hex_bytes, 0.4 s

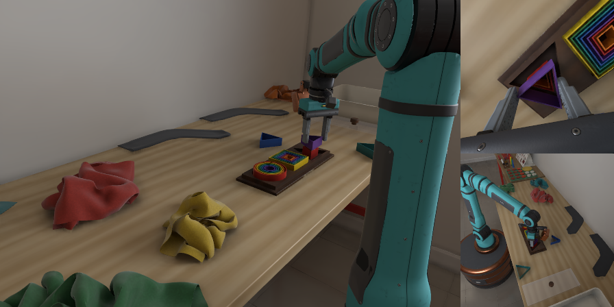R 269 392 1061, 0 100 0, -93 0 -36, 56. Camera 462, 1 39 92, 100 -3 0

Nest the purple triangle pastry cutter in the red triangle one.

7ED80086D8008047E282B
